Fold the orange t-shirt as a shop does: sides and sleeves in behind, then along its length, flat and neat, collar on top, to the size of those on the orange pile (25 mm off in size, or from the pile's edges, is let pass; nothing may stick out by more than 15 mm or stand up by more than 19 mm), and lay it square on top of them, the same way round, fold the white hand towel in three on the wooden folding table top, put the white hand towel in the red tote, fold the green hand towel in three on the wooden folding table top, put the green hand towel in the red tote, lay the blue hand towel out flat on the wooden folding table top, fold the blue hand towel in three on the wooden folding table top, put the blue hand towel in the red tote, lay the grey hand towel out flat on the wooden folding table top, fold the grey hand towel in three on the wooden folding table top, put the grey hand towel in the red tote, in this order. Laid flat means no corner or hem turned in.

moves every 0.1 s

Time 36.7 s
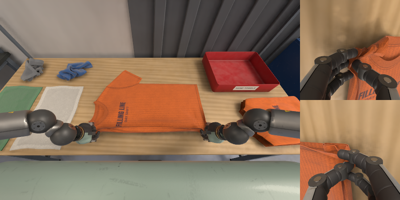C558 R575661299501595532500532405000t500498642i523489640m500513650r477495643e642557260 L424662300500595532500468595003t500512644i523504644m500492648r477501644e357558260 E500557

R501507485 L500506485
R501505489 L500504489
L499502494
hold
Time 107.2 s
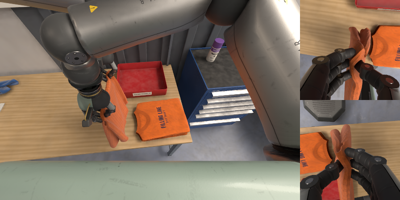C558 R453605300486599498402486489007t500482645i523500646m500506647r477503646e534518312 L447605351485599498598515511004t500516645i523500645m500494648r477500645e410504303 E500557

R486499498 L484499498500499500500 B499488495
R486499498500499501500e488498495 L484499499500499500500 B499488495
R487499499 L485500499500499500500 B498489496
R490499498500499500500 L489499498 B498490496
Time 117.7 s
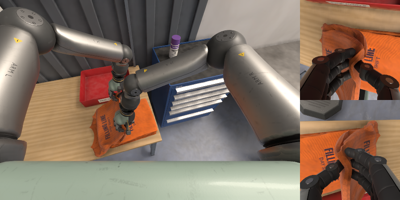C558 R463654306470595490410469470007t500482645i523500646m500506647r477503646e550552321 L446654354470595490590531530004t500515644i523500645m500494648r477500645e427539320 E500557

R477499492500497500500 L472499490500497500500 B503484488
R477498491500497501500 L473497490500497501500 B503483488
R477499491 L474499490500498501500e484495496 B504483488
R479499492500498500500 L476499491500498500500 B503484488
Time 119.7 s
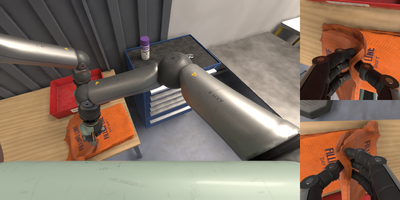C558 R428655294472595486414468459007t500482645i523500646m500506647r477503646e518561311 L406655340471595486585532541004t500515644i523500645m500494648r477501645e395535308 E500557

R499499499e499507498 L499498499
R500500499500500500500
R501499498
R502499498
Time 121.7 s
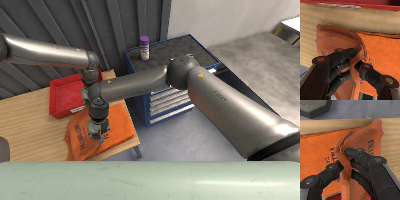C558 R433658298469594485415465460007t500482645i523500646m500506647r477503646e526566313 L411658344469594485585535540004t500515644i523500645m500494648r477500645e401541312 E500557

R512508506499501502500 L512507507500501502500
R512508506499501502500 L513507507499500502500
R512508506 L513507507
R513509505500500501500 L513508506500501501500
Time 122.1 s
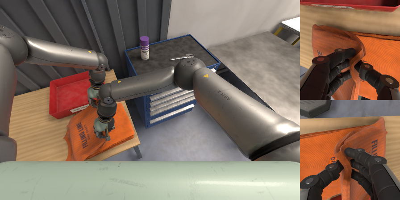C558 R438662301466593485415463462007t500482645i523500646m500506647r477503646e532569315 L417663348466593484584538539004t500515644i523500645m500494648r477500645e409545316 E500557

R513509505 L513509506
R513509505499500501500 L513509505500500501500
R513509505 L513509505
R513509506500501502500 L514509506500500501500
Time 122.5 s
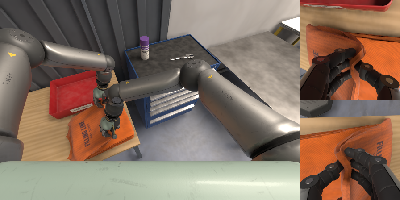C558 R443666303465592484416462462007t500482645i523500646m500506647r477503646e537571316 L421666350465592484584539538004t500515644i523500645m500494648r477500645e416550319 E500557

R513509505 L514508506
R513510505500500501500 L513508505500501501500
R513510505 L512509505
R513509505499500501500e509502501 L512509505500500501500
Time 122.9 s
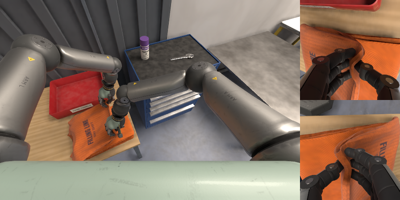C558 R448671306463592484416460463007t500482645i523500646m500506647r477503646e542574316 L427671353463592484584540537004t500515644i523500645m500494648r477500645e423555320 E500557

R513509504 L513510504
R513510504500500501500 L513510504500500501500
R513511504 L513510504e519521501
R513510504 L513509504500500501500e518521499
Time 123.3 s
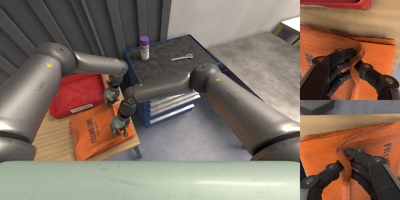C558 R453677309462591483417459463007t500482645i523500646m500506647r477503646e547576317 L433677356462591483583541537004t500515644i523500645m500494648r477500645e431561321 E500557

R513510503500500501500 L512510503
R512510503 L512509503
R512509503 L512509503500500501500
R510507502 L510507502
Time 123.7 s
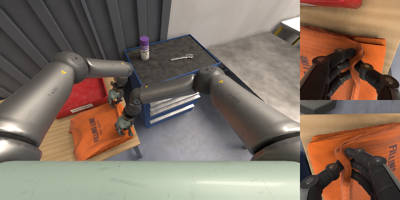C558 R458681310462591483417458463007t500482645i523500646m500506647r477503646e551578316 L438681358461591483583542537004t500515644i523500645m500494648r477500645e439568320 E500557

R509506502 L508506501
R505503501
L502500499
hold
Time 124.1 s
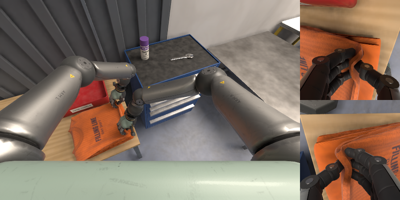C558 R460683311461591483417458463007t500482645i523500646m500506647r477503646e552579316 L439683358461590483583543537004t500515644i523500645m500494648r477500645e442570320 E500557

hold
hold
hold
R502500499 L501498499
L502498499
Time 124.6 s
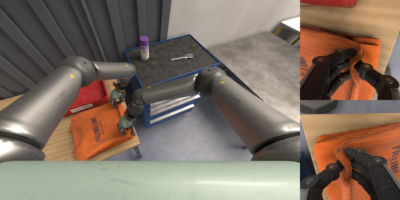C558 R461683311462591483417458463007t500482645i523500646m500506647r477503646e552579316 L440683359461590483583543537004t500515644i523500645m500494648r477500645e443570320 E500557

hold
hold
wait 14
R503500499499500501500 L502500499
R505502500 L503502499
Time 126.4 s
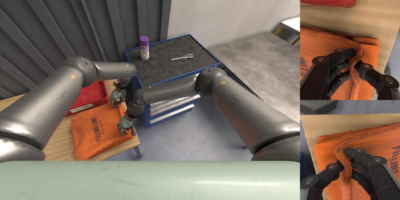C558 R461683312461590482418457463007t500482645i523500646m500506647r477503646e553579316 L440683359461591483583543537004t500515644i523500645m500494648r477500645e444571320 E500557

R508505501 L505505499500499500500
R510507502500499501500 L507506500500499501500
R511507502 L508507500499499501500
R511506502500499501500 L508507500
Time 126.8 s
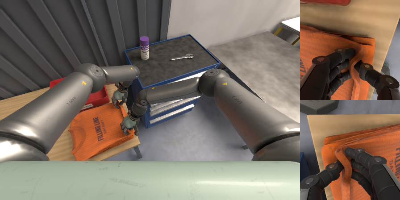C558 R465686313460590482418456462006t500482645i523500646m500506647r477503646e556581316 L443687360461590481582544538004t500515644i523500645m500494648r477500645e450576318 E500557

R511506502 L507506500500499500500
R511506502500499500500 L507504500501498500500
R509504501500498500500 L507503498
R506503501 L505503497500499500500
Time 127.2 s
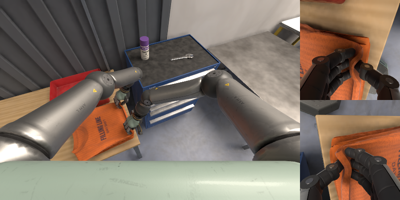C558 R468689314460590481420455461007t500482645i523500647m500506647r477503646e558581316 L445689361461590481581544539004t500515644i523500645m500494648r477499645e457582315 E500557

R504502500 L503502497
Lm500515493
hold
hold
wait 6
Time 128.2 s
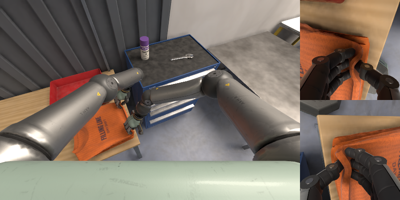C558 R469689314460589481420455461006t500482645i523500647m500506647r477503646e559582316 L446689361461590480581544540004t500515644i523500645m500494648r477499645e460584313 E500557

R502499500500500499500t500518492i500492496m500489495r500493497 L502500496501500499500
R502497500501500498500t500512495i500501498m500497497r500501498 L502498496
R501496500t500503499i500512500m500507499r500510500
R500496499t500499500i500515500m500510499r500513501
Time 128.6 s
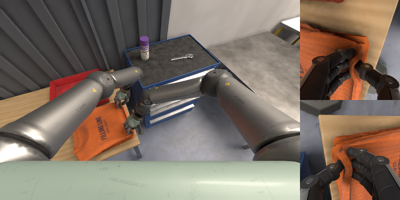C558 R469688314461590481419457460007t500483645i523503646m500508647r477505646e558581316 L446688360461590481581543540004t500515644i523500645m500494648r477499645e457581315 E500557

Rt500497501i500514500m500510500r500512501
R500497499m500508500
R498498503i500504500m500503500r500503500
R495499507501500501500i500501500
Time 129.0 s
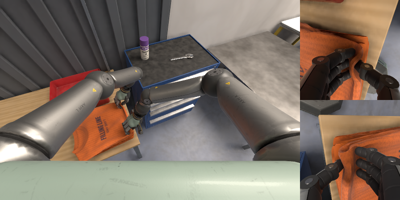C558 R469687315461590481419457460020t500481645i523518646m500519646r477518647e558580316 L446688360461590481581543540004t500515644i523500645m500494648r477499645e457581315 E500557

R494499508502501501500i500499500m500499500r500499500
R494499508502501501500e493497501
R495499509502501501500m500499500
R495499509502501501500 L500499497
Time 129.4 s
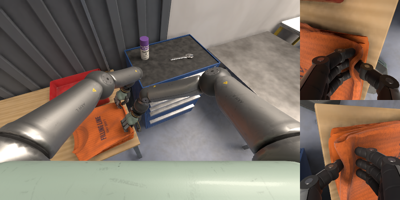C558 R466687319460590484419457460020t500481645i523517646m500518646r477517647e556579316 L446688360461590481581543540004t500515644i523500645m500494648r477499645e457581315 E500557

R495500508502501501500
R495500508502501501500t500500499
R495499508502501501500
R495499507
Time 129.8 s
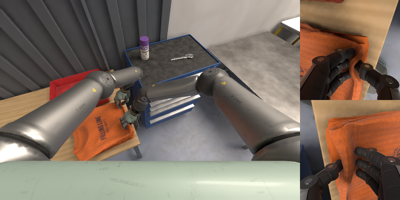C558 R464687322459590487419457460019t500481645i523517646m500518646r477517647e554580316 L446688360461590481581543540004t500515644i523500645m500494648r477499645e457581315 E500557

R497499504
R500500501501500500500
hold
R501499499
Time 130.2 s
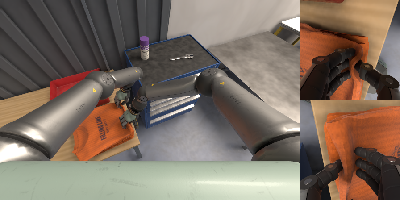C558 R463687324458590488419457460019t500481644i523517646m500518646r477517647e553580316 L446688360461590481581543540004t500515644i523500645m500494648r477500645e457581315 E500557

hold
hold
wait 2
R499501498
R498502498500501501500t500503500i500497500m500496500r500496500
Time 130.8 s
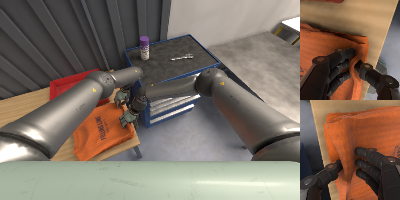C558 R463688324458590488419457460019t500481644i523517646m500518646r477517647e553580316 L446688360461590481581543540004t500515644i523500645m500494648r477499645e457581315 E500557

R499502498t500504500i500496500r500495500
Ri500496500m500495500r500495500
Rt500504500i500496500m500495500r500495500
Rt500504500i500496500m500495500r500495500
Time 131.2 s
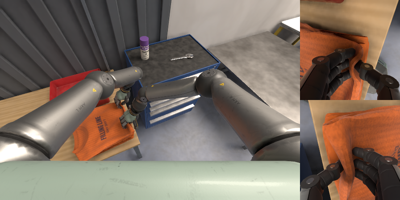C558 R462688324457590488419457461010t500484645i523513646m500512647r477511647e553581316 L446688360461590481581543540004t500515644i523500645m500494648r477499645e457581315 E500557

Rt500504500i500495500m500495500r500495500
Rt500504500i500495500m500494500r500495500
Rt500505500i500495500m500494500r500494500
Rt500501500i500494500m500493499r500494500
Ri500493499m500491498r500493499
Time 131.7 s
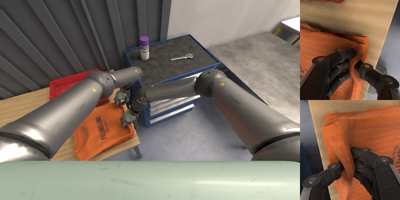C558 R462688324457590488419456461007t500485646i523509648m500509648r477507648e553581316 L446688360461590481581543540004t500515644i523500645m500494648r477500645e457581315 E500557

Ri500493499m500491498
Rt500504498i500497498m500496498r500496498
Rt500512495i500494497m500493496r500493497
Rt500520492i500491496m500489495r500490495
Rt500523489i500489495m500487494r500488494
Rt500522490m500486494
hold
L500499496t500484493i500503498m500512494r500505497
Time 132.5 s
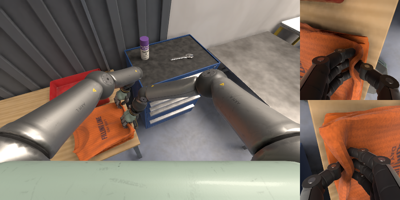C558 R462688324457590488419456461006t500485645i523505647m500508648r477503647e553581316 L446688361461590481581543540004t500515644i523500645m500494648r477500645e457581315 E500557

L499498496t500492497i500494500m500502497r500496500
L499498496t500501500i500485501m500492498r500486501
L499497496t500504501i500484502m500490499r500484502
Lt500505501i500485502m500490499r500485501
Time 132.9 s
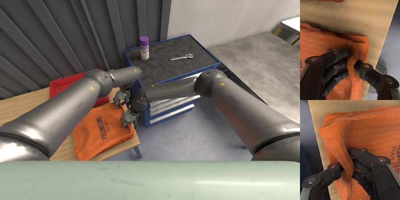C558 R462688324457590488419456461006t500485645i523505647m500508648r477503647e553581316 L446688360461590481581543540008t500515644i523492645m500489647r477492646e455580315 E500557

L499496497i500493501m500494500r500493501
L500497494499500500500t500502500i500498500m500498500r500498500
L502498491
L504499488
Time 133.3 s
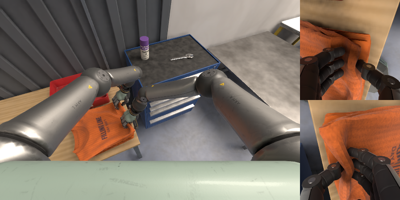C558 R462688324457590488419456461006t500485645i523505647m500508648r477503647e553581316 L446687359461590480581544539019t500519645i523482647m500482646r477482647e454579316 E500557

L504498488500499500500
L504498487
L504498488
L503498488499500499500
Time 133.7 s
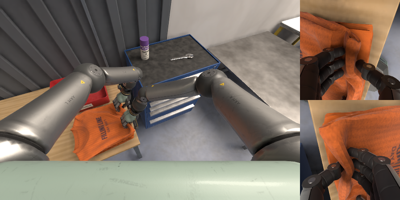C558 R462688324457590488419456461006t500485645i523505647m500508648r477503647e553581316 L448687355461590480581543540019t500519645i523482647m500482646r477482647e449576318 E500557

L504499488
L504499488499499500500
L504498488
L504498491
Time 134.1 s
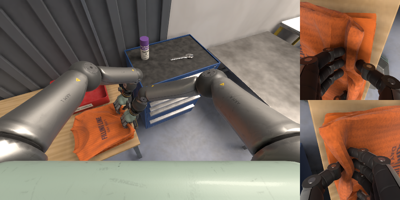C558 R462688324457590488419456461006t500485645i523505647m500508648r477503647e553581316 L450687350462590478581544540019t500519645i523482647m500482646r477482647e446574318 E500557

hold
L500499498
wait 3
L500499498
L499500498
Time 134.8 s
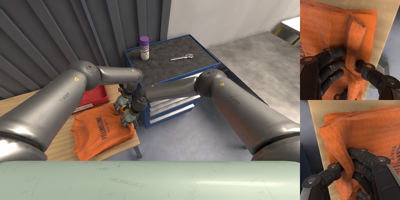C558 R462688324457590488419456461006t500485645i523505647m500508648r477503647e553581316 L450687349462590478581544540019t500519645i523482647m500482646r477482647e446574319 E500557

hold
L500499498
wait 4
L500500499t500498500i500502500m500501500r500502500
L500500500t500495500i500505500m500504500r500505500
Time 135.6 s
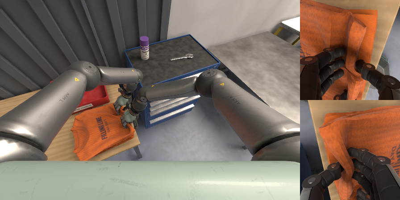C558 R462688324457590488419456461006t500485645i523505647m500508648r477503647e553581316 L450688349462590478581544540018t500519645i523483647m500483646r477483647e446574319 E500557

L501500500r500505500
Lt500495500i500505500m500504500r500505500
Lt500495500i500505500m500505500r500505500
L500499498t500495500i500506500r500505500
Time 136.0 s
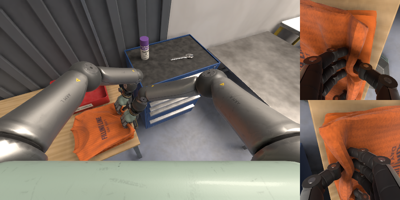C558 R462688324457590488419456461006t500485645i523505647m500508648r477503647e553581316 L450688349462590478581544540010t500514645i523488647m500487647r477489647e447575318 E500557

Lt500495500i500506500m500505500r500505500
Lt500494500i500507500m500506500r500506500
Lt500494499i500507499r500506499
Lt500498499i500508499m500507499r500506500
